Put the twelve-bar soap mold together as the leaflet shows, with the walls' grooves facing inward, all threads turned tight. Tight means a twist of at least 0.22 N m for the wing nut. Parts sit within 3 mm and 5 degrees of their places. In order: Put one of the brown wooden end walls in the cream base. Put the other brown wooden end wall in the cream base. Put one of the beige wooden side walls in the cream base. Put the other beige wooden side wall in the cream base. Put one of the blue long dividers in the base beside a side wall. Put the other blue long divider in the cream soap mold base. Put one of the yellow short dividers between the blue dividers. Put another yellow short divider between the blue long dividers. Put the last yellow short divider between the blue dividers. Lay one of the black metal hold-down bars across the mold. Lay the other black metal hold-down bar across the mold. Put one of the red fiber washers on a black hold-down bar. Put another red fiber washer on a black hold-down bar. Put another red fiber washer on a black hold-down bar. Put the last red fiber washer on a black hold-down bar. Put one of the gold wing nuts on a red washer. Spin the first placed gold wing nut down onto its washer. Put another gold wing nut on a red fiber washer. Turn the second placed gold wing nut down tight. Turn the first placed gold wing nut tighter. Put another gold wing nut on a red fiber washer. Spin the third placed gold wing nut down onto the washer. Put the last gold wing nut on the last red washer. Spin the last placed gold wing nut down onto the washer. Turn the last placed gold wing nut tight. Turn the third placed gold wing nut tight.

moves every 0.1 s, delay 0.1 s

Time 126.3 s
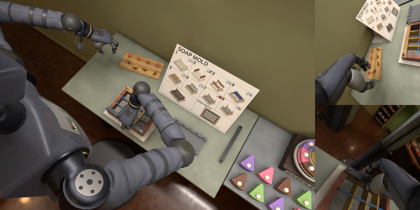C567 R473741327494600504441499420012t513533624i523560625m505561625r489543556l478542551e525678282 L443713412500600500402500479037t515479625i523428626m506427625r490460566l479461560e342644404

R500502499
R501501499
R501500500t504529488
R501501501
R500503500
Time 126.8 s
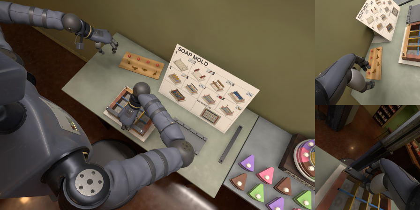C567 R473742327494600504441499419012t513533624i523560625m505561625r489543556l478542551e525678282 L443713412500600500402500479037t515479625i523428626m506427625r490460566l479461560e342644404

R500504499
R500504500
R500503500
hold
hold
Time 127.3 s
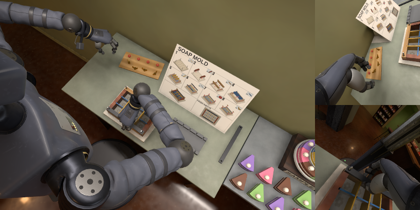C567 R473744327494600504441499419012t513533624i523560625m505561625r489543556l478542551e525679282 L443713412500600500402500479037t515479625i523428626m506427625r490460566l479461560e342644404

Rt503522492i498490497m500487494
Rt501508498i499497499m500496498
Rt500499500i500501500m500501500
R500499500t500498500i500502500m500502500
R500493500t500497500i500503500m500503500
R502486499t500496500i500504500m500504500
R511478498t501488500i500512500m500511500r500500503l500499501
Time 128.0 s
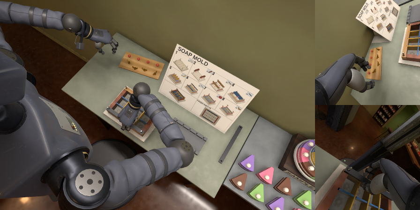C567 R473742327494600504441499419018t513530625i523563625m506564625r489543556l478542551e525678282 L443713412500600500402500479037t515479625i523428626m506427625r490460566l479461560e342644404

R522474496500499500500t501486500i501514500m500513500r500499504l501498505
R538477493500494500500i500510501r501498507l500499504
R551485491500489499500t501495500i500505500m501505500r500499504l500499503
R559493491499484499500i500501500r500501503l500500502e517473492
R561498491499480499500r500500502e517464498
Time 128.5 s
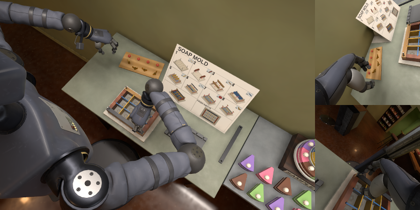C567 R491731324494600504450500413046t515516625i523577625m506577625r490541562l478540556e532670277 L443713412500600500402500479037t515479625i523428626m506427625r490460566l479461560e342644404

R561501491499479499500r500500502l501500502e514466498
R560503490500479499500e510474497
R559505490500478499500r500500502l501500502e508476497
R560507490500478498500e506481498
R560508491500478498500r500499501
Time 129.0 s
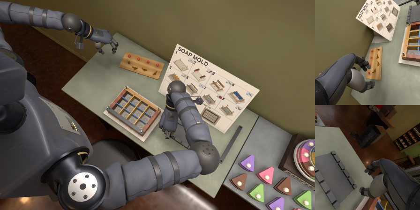C567 R524733319494600501487500401046t515516625i524577625m507577625r490541565l479540558e539654276 L443712412500600500402500479037t515479625i523428626m506427625r490460566l479461560e342644404

R559509491500477498500r500499501l500499501
R559509491501477498500
R559511491501477499500
R558512491501476499500
R558513491501476498500
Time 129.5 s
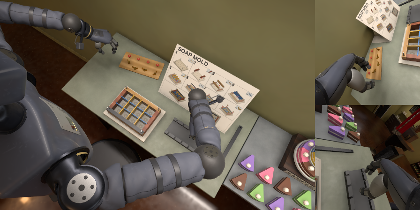C567 R556738315496600500528501404046t515516625i524577625m507577625r490540566l478539560e541650272 L443712412500600500402500479037t515479625i523428626m506427625r490460566l479461560e342644404

R558514491501476498500
R557515491501475498500
R555516491501475498500
R552518492501476498500
R543518494501478499500
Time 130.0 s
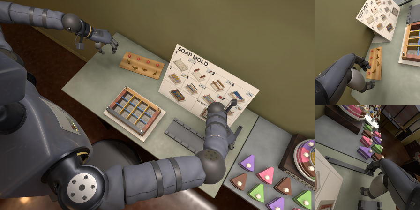C567 R586745310499600500567500426046t515516625i524577625m507577625r490540566l478539560e542651269 L443712412500600500402500479037t515479625i523428626m506427625r490460566l479461560e342644404

R532517496502482499500
R520515498502488499500
R510513499
hold
R500503501
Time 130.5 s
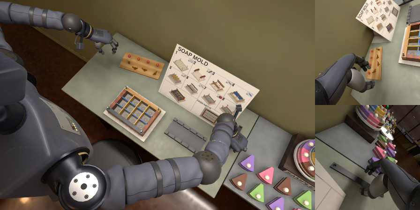C567 R600753308499600501582501443046t515516625i524577625m507577625r490540566l478539560e540657269 L443712412500600500402500479037t515479625i523428626m506427625r490460566l479461560e342644404

R499501501500499500500
R499501500
R500500499500500500500
hold
hold
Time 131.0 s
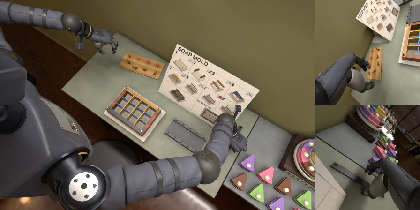C567 R599753308500600501582501443046t515516625i524577625m507577625r490540566l478539560e540657269 L443712412500600500402500479037t515479625i523428626m506427625r490460566l479461560e342644404

R500501501t500506500i500495500m500495500
R499503501
R499506501t500506500i500495500m500495500
R500506501t500505500i500495500m500495500
R500506501t500507499m500496499r500500499
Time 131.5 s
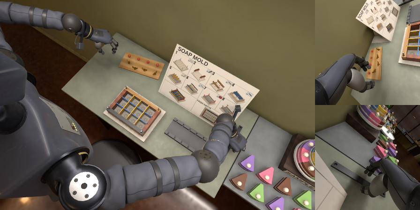C567 R599755308500600501582501443035t515522625i524572625m507572625r490540566l478539560e539658270 L443713412500600500402500479037t515479625i523428626m506427625r490460566l479461560e342644404

R499505501t500502500m500498500r500500499
R499505500r500500499
R500505499r500500501
R500506499t500499500r500500501
R500506500
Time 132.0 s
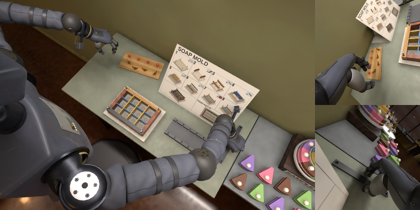C567 R599758308500600501582501443029t515525625i524569625m507569625r490540566l478539560e538661272 L443713412500600500402500479037t515479625i523428626m506427625r490460566l479461560e342644404

R500506501500500499500
R500505501
R500504499
R500500499
hold
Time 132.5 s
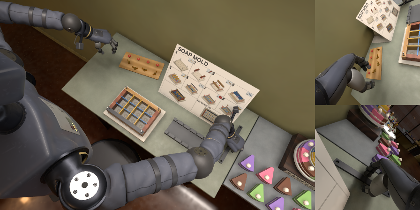C567 R599760309500600501582500443029t515525624i524569625m507569625r490540566l478539560e537663273 L442712412500600500402500479037t515479625i523428626m506427625r490460566l479461560e342644404

hold
hold
hold
hold
Rt500506500i500495500m500495500
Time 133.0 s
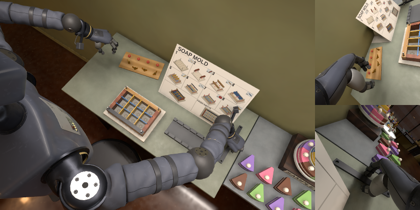C567 R599759308500600501582500443029t515525625i524569625m507569625r490540566l478539560e537662273 L443713412500600500402500479037t515479625i523428626m506427625r490460566l479461560e342644404

R500500500
Ri500495500m500495500
Rt500505500i500495500m500494500
Rt500505500i500495500m500495500
Rt500505500i500495500m500494500
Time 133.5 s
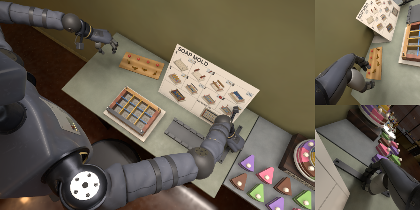C567 R599759309500600501582500443017t515530625i524562626m507562626r490540566l478539560e537662273 L443712412500600500402500479037t515479625i523428626m506427625r490460566l479461560e342644404

Rt500503499i500499500m500498499
Rt500508497i499497499m499496498r500500498l500501499
Rt501514496i499495498m499494497r500500497l501500497
Rt501516495i499493498m499493497
Rr500500497l501501497
Ri499493498m500492497r500500497l501501497
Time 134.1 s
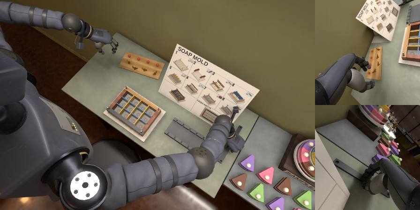C567 R599759309500600501582500443013t515532624i524561626m506561625r490540563l479539557e537662273 L443713412500600500402500479037t515479625i523428626m506427625r490460566l479461560e342644404

hold
Rr500500497l500500498
hold
Rr500501497l500500498
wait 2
R501493499r500501498l500501499
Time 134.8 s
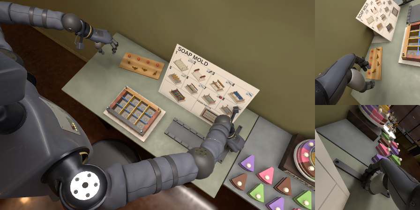C567 R599759309500600501582500443013t515532624i524560626m506560626r490541558l479540553e537662273 L443713412500600500402500479037t515479625i523428626m506427625r490460566l479461560e342644404

R501485498500501500500
R496473497500506500500
R486464497500511500500i498492497r499501499l500501499
R472460498500516500500
R458462500499520501500
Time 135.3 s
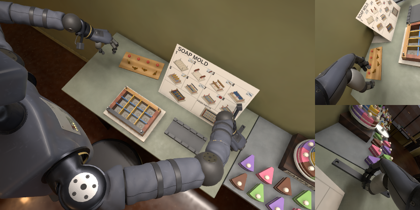C567 R594745307501600501573500432013t515532624i523560625m506560626r490542556l478541551e542651266 L443713412500600500402500479037t515479625i523428626m506427625r490460566l479461560e342644404

R449467504499521501500
R446472507500521500500
R444477509500521500500
R444479511500521501500
R443482513500521501500
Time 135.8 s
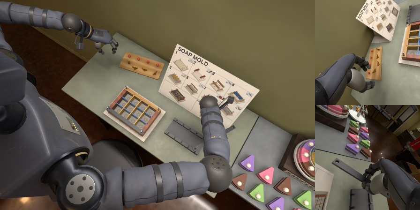C567 R569732310501600501546500411013t515532624i523560625m506560626r490542556l478542551e544645264 L443713412500600500402500479037t515479625i523428626m506427625r490460566l479461560e342644404

R443484516499521501500
R442487519499521501500e496498522
R443489521500522501500e495493526
R443490523500522501500e493491531
R444492526500521501500e490496534
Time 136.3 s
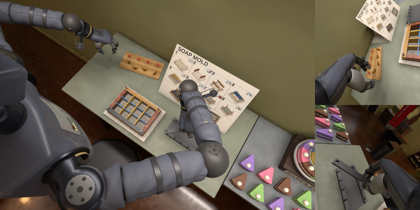C567 R539725319501600500509500400013t515532624i523560625m506560626r490542556l478542551e542644273 L443712412500600500402500479037t515479625i523428626m506427625r490460566l479461560e342644404

R445494528500521501500e488504533
R446497530500521501500e487508530
R449499533500521500500
R450501536500521500500
R452504539500520501500
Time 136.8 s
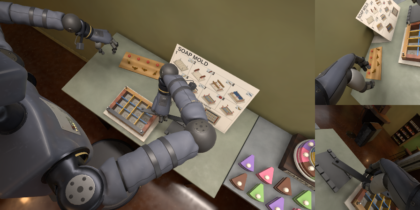C567 R511722334501600499471500404013t515532624i523560625m506560626r490542556l478542551e535645290 L443713412500600500402500479037t515479625i523428626m506427625r490460566l479461560e342644404

R455507541501519501500
R460510542501517500500
R465513543501513500500
R473516538501507500500e465521529
R481517530e467523522
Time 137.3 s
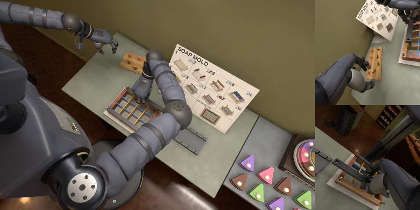C567 R489728356500600499444499417013t515532624i523560625m506560626r490542556l478542551e521653308 L443712412500600500402500479037t515479625i523428626m506427625r490460566l479461560e342644404

R490516518e475520513
R496513507e486514506
R500507501
hold
hold
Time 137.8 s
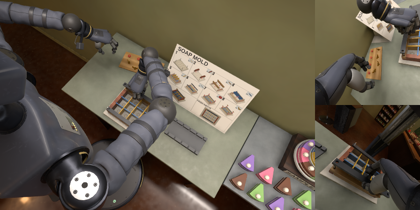C567 R485734363500600500443500418013t515532624i523560625m506560626r490542556l478542551e509662314 L443713412500600500402500479037t515479625i523428626m506427625r490460566l479461560e342644404

R500499500500500500500
R500500500
R500501500
R500503499
R500504499501500501500
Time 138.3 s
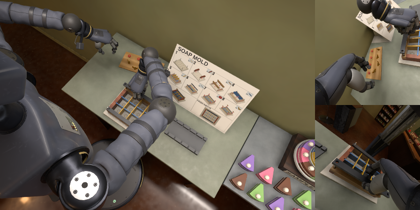C567 R485734363500600500443500418013t515532624i523560625m506560626r490542556l478542551e509662314 L443713412500600500402500479037t515479625i523428626m506427625r490460566l479461560e342644404

R501505499
R501505499501500500500
R500505499
R500505499
R500505500
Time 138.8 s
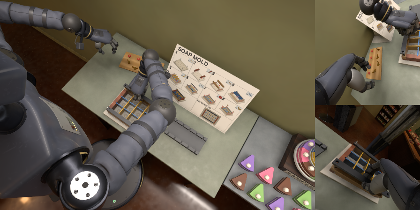C567 R485737363500600501443501418013t515532624i523560625m506560626r490542556l478542551e509663314 L443713412500600500402500479037t515479625i523428626m506427625r490460566l479461560e342644404

R500505500i500493498r500501499
R500505500
R500505500
R500505500
R499504499
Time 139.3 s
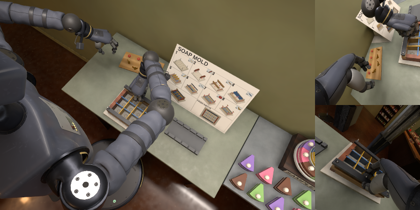C567 R485740363500600501443501418013t515532624i524560625m506560626r490543556l478542551e508665314 L443713412500600500402500479037t515479625i523428626m506427625r490460566l479461560e342644404

R499503499
R500502499
hold
R501501500
R501501501
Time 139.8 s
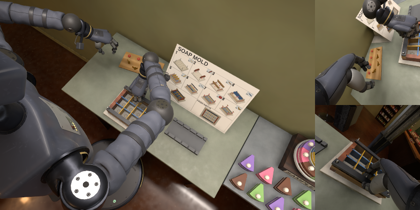C567 R485742363500600501443501418013t515532624i524560625m506560626r490543556l478542551e507665314 L443713412500600500402500479037t515479625i523428626m506427625r490460566l479461560e342644404

R500502501
R499503500
R500504499e498507497
R500504499e498509497
Re499506498
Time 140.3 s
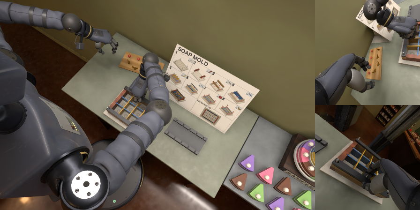C567 R485744363500600501443501418013t515532624i524560626m507560626r490543556l478542551e506668314 L443713412500600500402500479037t515479625i523428626m506427625r490460566l479461560e342644404

R500501500
R500500500
hold
Rt501513496m499493497 Li500499500
Rt500506499i499497499m500497499 L501496501500501500500t500501500i500498500m500499500
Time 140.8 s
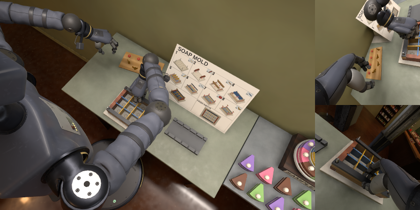C567 R485744363500600501443501418013t515532624i524560626m506560626r490543556l478542551e506668314 L443713412500600500402500479037t515479625i523428626m506427625r490460566l479461560e342644404

Rt500499500i500501500m500501500 L502492502500503500500
Rt500498500i500502500m500502500 L506496508500510500500
Rt500498500i500503500m500503500 L511506515500517500500
R500495500t500497500i500504500m500504500 L517520522500524500500
R501488500t500492500i500509500m500510500r500499502l500499501 L521533528500528501500
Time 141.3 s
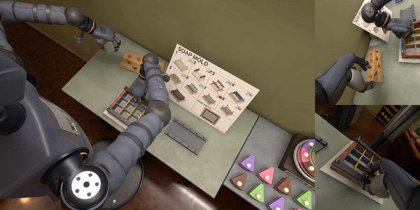C567 R485744363500600501443501418019t515529625i524563626m506563626r490543556l478542551e506668314 L446713416500600500400500497039t515480625i523426626m506427625r490460566l479461560e344646405

R504482497500496501500i500509500r500498506l501498505 L523541530500529500500
R507478492500490501500r500499505l500499504 L523544529500529500500
R514477485500481500500r500499503l500499503 L521545526501528500500
R519478478500473500500r500498504l501498503 L519545524501526500500
R524480473500468500500l501498503e524476489 L516541521501522499500
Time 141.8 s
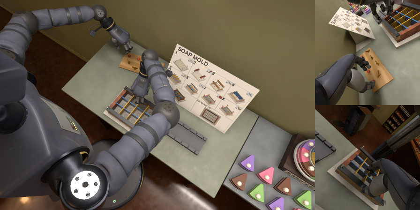C567 R491732357499600502467501406036t515522625i524572626m506572626r490541561l478539556e515662310 L459738432500600499414500551039t515480625i523426626m506426625r490460566l479461560e375668410

R528481470499466500500e526470487 L512536517501518499500
R530482468499465499500r500500502e526464486 L507528511502513500500
R530484467499465500500l500501501e526463481 L503519506502507501500
R530485466499465500500 L500510503
R530486466499465500500r500501501e522466476
